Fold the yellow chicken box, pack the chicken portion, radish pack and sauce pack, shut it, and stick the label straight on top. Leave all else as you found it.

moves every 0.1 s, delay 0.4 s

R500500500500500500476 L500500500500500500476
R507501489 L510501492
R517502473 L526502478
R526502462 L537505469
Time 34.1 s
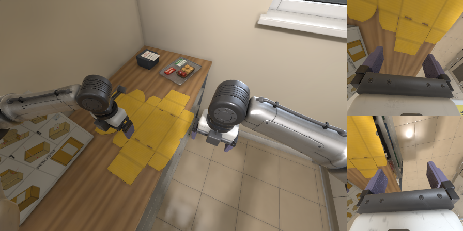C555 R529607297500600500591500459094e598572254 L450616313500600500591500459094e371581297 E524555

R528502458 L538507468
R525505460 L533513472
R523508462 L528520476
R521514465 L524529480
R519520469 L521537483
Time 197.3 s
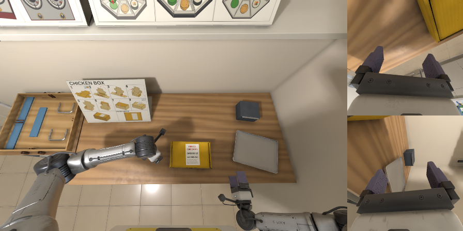C570 R578694241501525597501403525094e634624205 L467684269500600500569500427094e389636248 E500569

hold
hold
hold
hold
hold
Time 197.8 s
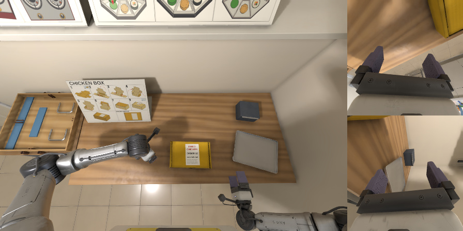C570 R578694241501525597501403525094e634624205 L466684269500600500569500427094e387635248 E500569

hold
hold
hold
hold
hold
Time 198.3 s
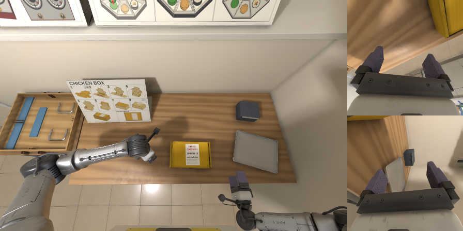C570 R578694241501525597501403525094e634624205 L466684269500600500569500427094e387635248 E500569

hold
hold
hold
hold
hold
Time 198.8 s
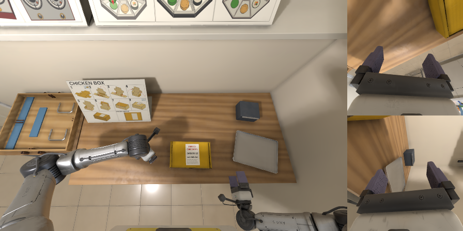C570 R578694241501525597501403525094e634624205 L466684269500600500569500427094e387635248 E500569

done
